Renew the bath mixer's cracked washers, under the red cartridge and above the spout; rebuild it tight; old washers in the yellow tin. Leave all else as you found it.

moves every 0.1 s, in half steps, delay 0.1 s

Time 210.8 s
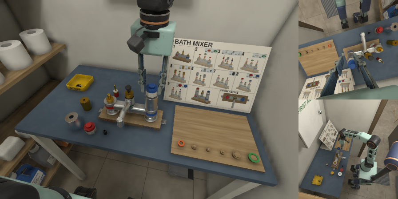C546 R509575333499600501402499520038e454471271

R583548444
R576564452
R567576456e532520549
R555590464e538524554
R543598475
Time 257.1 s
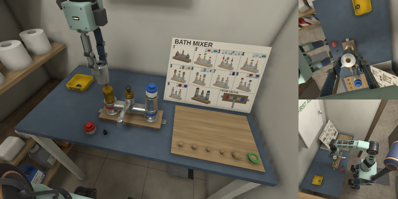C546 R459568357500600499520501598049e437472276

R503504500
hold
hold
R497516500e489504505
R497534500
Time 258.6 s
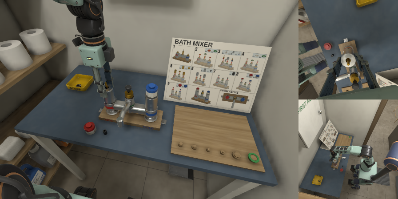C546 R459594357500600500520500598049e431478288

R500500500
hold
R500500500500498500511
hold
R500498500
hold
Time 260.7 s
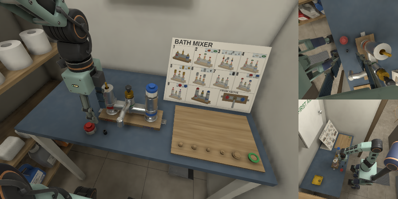C546 R456604331500600500520500598060e437472274

R499578496e467526575
R502554499e486520554
R500528500e496510525
Re500502507
hold
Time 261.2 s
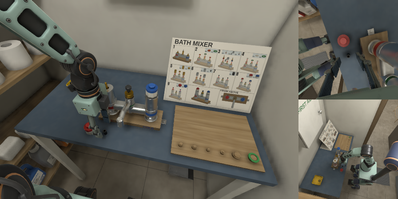C546 R456620329500600499520501598060e432477286

hold
R502514499501500502472
R502528499
R501532502
R500528503
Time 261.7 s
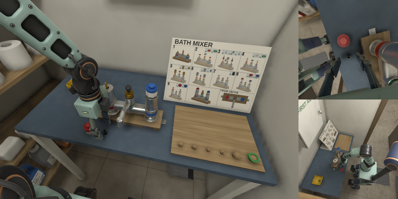C546 R456624329500600500520500598060e433479291

R500516500
hold
hold
hold
hold
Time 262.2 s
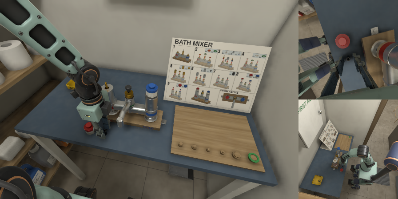C546 R456627329500600500520500598032e433480293

hold
R500500500500500500468
hold
hold
hold
hold
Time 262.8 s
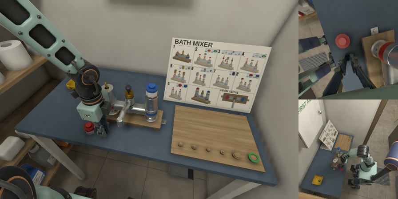C546 R456627329500600500520500598015e433480293

hold
R500488500
R500468500
R500442503
R500416507
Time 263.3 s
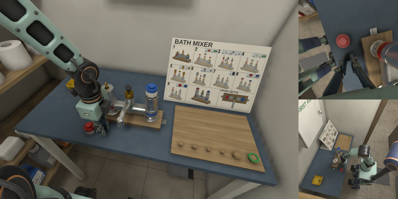C546 R456622329499600500520500598014e433476286

R502404513
R505398521
R506400530
R507402539
R508406553
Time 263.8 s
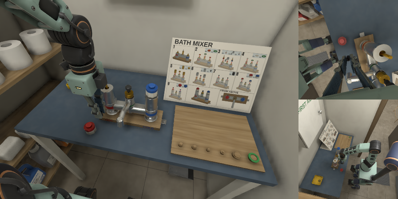C546 R457595335499600501520499598014e442470267

R509412565499502498500
R508430570
R508448575e454516556
R508472568
R504502544
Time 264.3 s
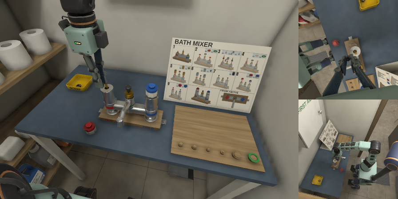C546 R459576353500600500520500598014e435473276

R504514519
R503510508
hold
hold
hold
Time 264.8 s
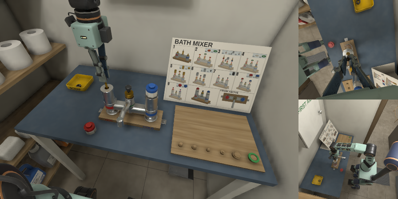C546 R460578357500600500520500598014e433474280

R498512501
R498526501
R498538501
R500540500
R500534500
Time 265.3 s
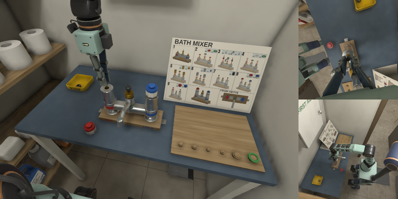C546 R460585357500600500520500598014e432476283

R500524500
R502512499
R500504500
hold
hold
R500500500500500500540
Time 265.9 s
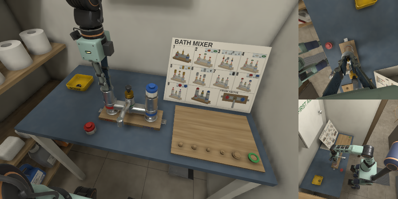C546 R460588357500600500520500598014e431476285

R500498500500500500540
R500498500500500500540
R500496500500500500532
R500478500
R498458497
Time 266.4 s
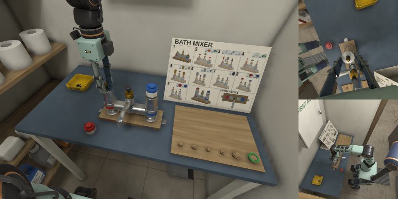C546 R460587357500600500520500598060e432476284

R489448484
R475450468
R459474448
R445504428
R442538428
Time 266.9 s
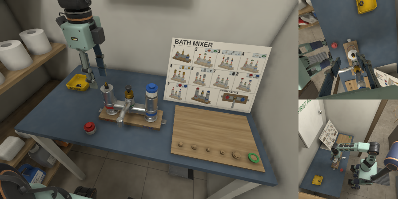C546 R453577348500600501520499598060e441470266

R449564438
R458584451
R468594461
R477600474
R487598485
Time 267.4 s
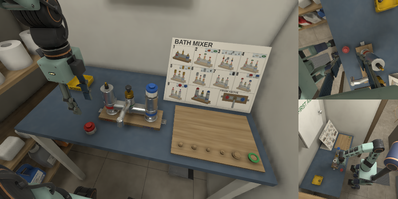C546 R442595335500600500520500598060e441470265

R495582493
R499558498e460518547
R499528498e478510525
R500508500
hold
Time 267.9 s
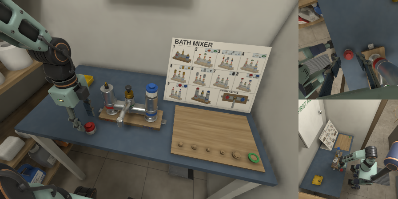C546 R440613333500600500520500598060e428475279

hold
R500510500
R500522500
R501532502
R500536500
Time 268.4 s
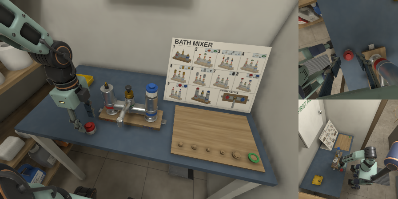C546 R440617333500600500520500598060e426476283

R500532500
R500522500
R500512500
hold
hold
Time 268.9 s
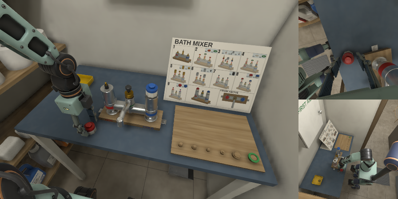C546 R440623333500600500520500598060e425479288

hold
R500500500500500500460
R500500500500500500460
R500500500500500500460
R500500500500500500460
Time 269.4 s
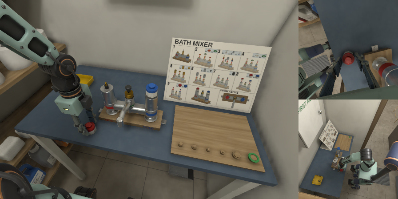C546 R440623333500600500520500598043e425479288

R500500500500500500490
R500500500500500500490
R500488500500498500490
R500466500
R501438502500500500500
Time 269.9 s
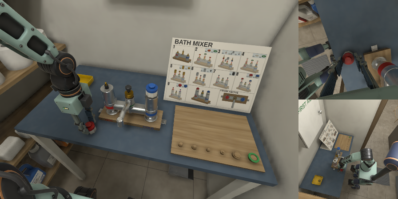C546 R440620333500600500520500598042e426477284

R505410504
R509396509
R514392517
R522396524
R527396532
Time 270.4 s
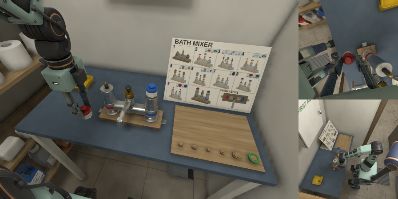C546 R443593336500600501520499598042e441470265

R537404542
R545414554
R549432563
R555454572
R547484564
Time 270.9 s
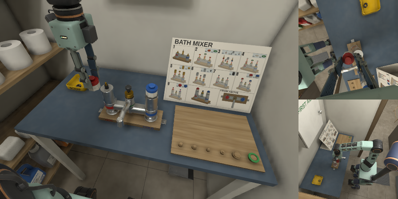C546 R455572351500600500520500598042e438471270

R533510543e463518555
R517520520
R505512507
hold
hold
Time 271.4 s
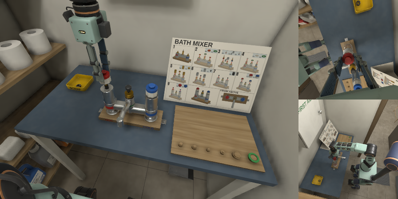C546 R460574357500600500520500598042e433474279

R498516501
R498532501
R500538500
R500534500
R500530500
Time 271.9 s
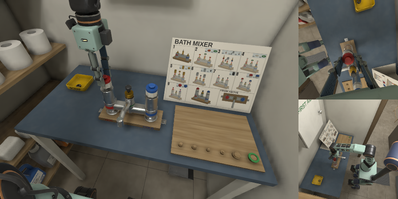C546 R460582357500600500520500598042e431475282

R499526498
R500524500
hold
hold
R498508501
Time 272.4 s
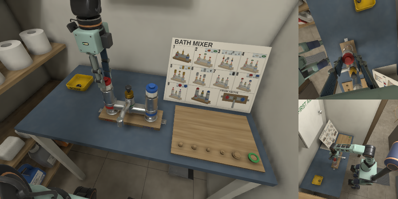C546 R460582357500600500520500598042e431475283

R500494500
R500492500
hold
hold
R500496500500500500511
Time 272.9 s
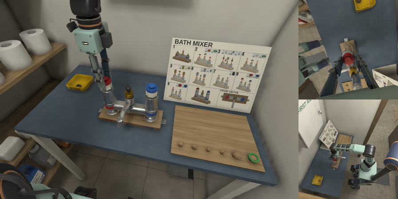C546 R460582357500600500520500598042e432475282

R500500500
hold
R499500498
R499480498
R502460499
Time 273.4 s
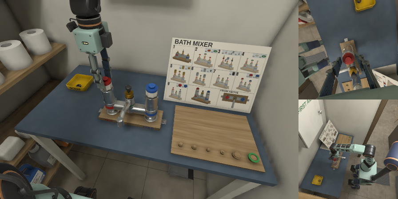C546 R459580357500600500520500598053e432475281

R509450499
R522450497
R552464488
R581482483
R588512483
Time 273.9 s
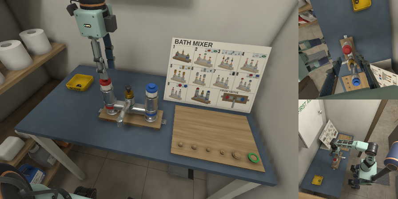C546 R470569355500600500520500598053e437473277

R576540486
R548562491
R521570495e489516540
R504558499
R500538500
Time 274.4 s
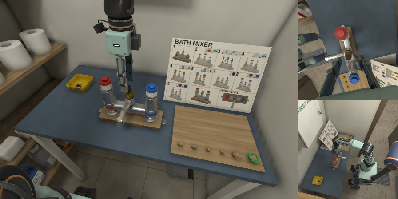C546 R482584353500600500520500598053e436477287

R502516499
R500504500
hold
hold
R500500500500500500460
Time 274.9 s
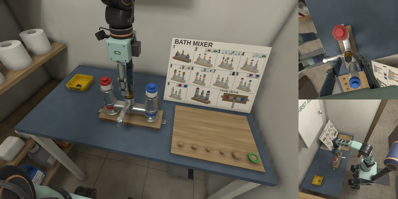C546 R482586353500600500520500598053e436477288

R500500500500500500460
R500500500500500500460
R498500501500500500460
R500500500500500500467
hold
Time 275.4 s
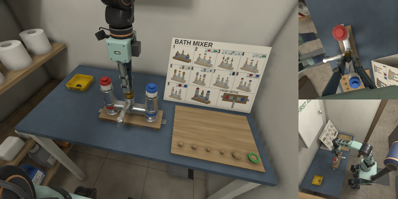C546 R482586353500600500520500598022e436477288

hold
hold
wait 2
R500482500
R497462500
R481448491
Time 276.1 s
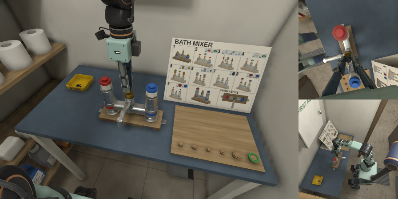C546 R482584353500600500520500598022e437476286

R463446482
R438458470
R419476461
R411500460
R411522460
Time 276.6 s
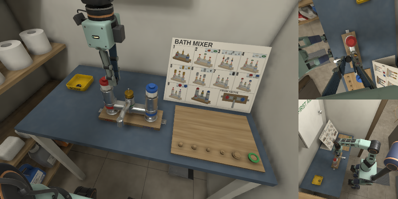C546 R466573346501600501520499598022e444470265

R419544464
R425558467
R435572470
R446582475
R460590481
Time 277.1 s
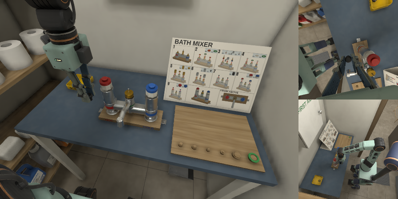C546 R446588336500600500520500598022e443470264

R468594486
R476600490e425522564
R482598495
R492594499
R497582500
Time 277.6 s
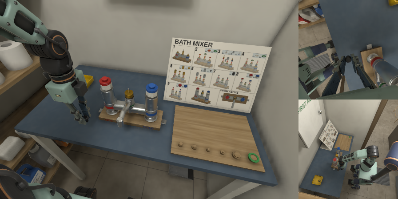C546 R439615333501600499520501598022e425477282

R499560498
R500538500
R500516500
R500504500
hold
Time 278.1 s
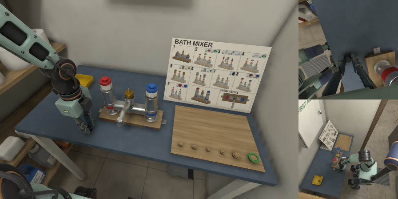C546 R439626333500600500520500598022e423481291

R500504500
R500504500500500500524
R500502500
R500498500
hold
R500494500
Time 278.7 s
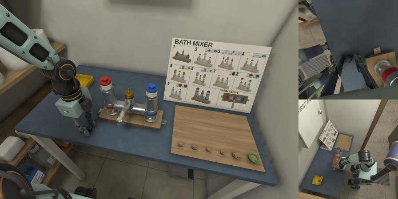C546 R439626333500600500520500598046e423481290

R500478500
R500456500500502500500
R501428502500510500500
R504408502500520500500
R509396503500532500500
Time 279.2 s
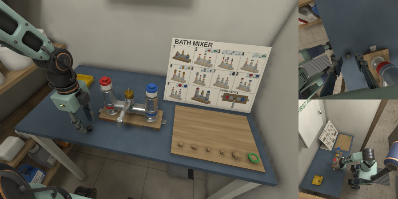C546 R439614333500600500525500597046e428474277

R516394506499542498500
R527398511497546500500
R536398516497552500500
R549406522497556500500
R561414528499558498500
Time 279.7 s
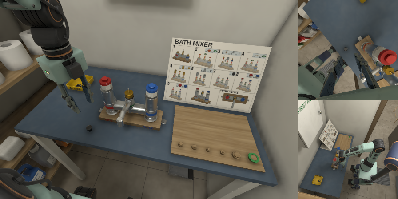C546 R446586336499600501561500579046e448469260

R575430533499560498500
R584450536499558498500
R590476542499554498500
R594502544499550498500e413520595
R590532542499544498500e424534614
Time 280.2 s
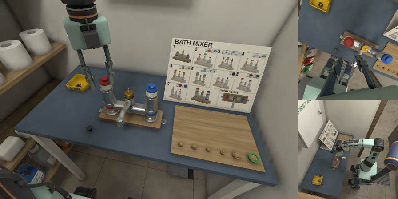C546 R467573346500600500593500537046e437472272

R578556538502538499500
R553574524502528499500
R525578512502518499500
R507562503
R500542500
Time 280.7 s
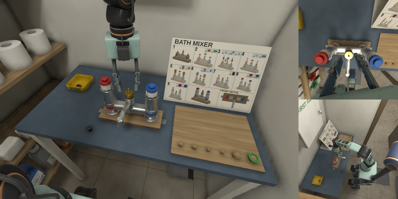C546 R482590352499600499599501511046e431481294

R497518500
hold
hold
R500500500
R500500500500500500460
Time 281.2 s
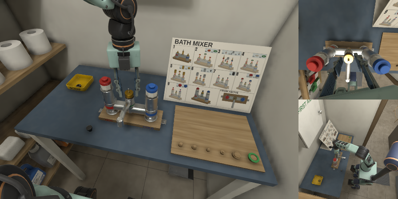C546 R482593352500600500599500511046e431481295

R500500500500500500460
R500500500500500500460
R500500500500500500464
hold
R497500500500500500500
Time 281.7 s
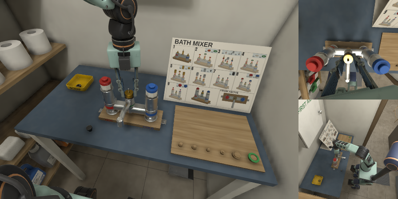C546 R482593353500600500599500511032e431481295

R497500500500492500500
R497500500500450500500
R499500498500404500500
R499500498500382500500
R500500500501380502500
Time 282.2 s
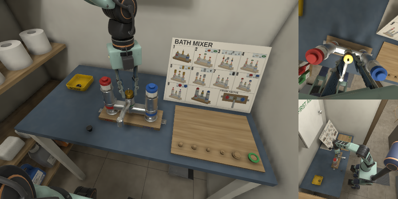C546 R482593353500600500584500554032e436479292

R500500500501378502500
R500500500501378502500
R500500500501380502500
R500500500501380502500
R500500500501382502500
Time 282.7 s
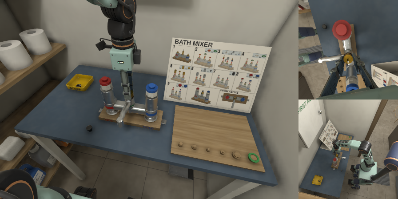C546 R482593352500600500487500599032e443476288

R500500500501380502500
R500500500501382502500
R500500500501382502500
R500500500501382502500
R500500500500382503500
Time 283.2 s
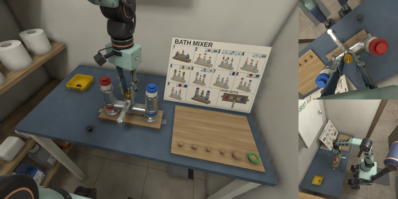C546 R482593352501600500405500531032e448475286

R500500500498380501500e509498499
R500500500498382501500
R500500500498380501500
R500500500498382501500
R500500500498382501500
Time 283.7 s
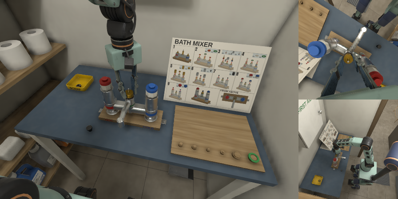C546 R482593352501600500430501428032e452475284

R500500500498380501500
R500500500498382501500
R500500500498380501500
R500500500498378501500
R500500500497388500500
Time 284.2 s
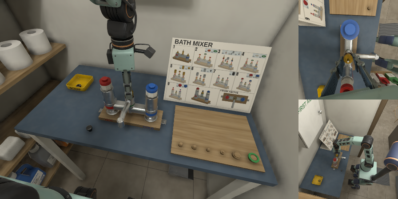C546 R482593353500600501534501406032e455475283

R500500500497430500500
R500500500499474498500
hold
hold
R500500500499520498514
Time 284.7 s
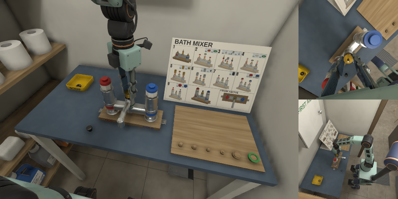C546 R482593353500600500570501428032e456475283

R500500500499546498500
R500500500500578500500
R500500500500604500500
R500500500500618500500e480502507
R498500501499618498500
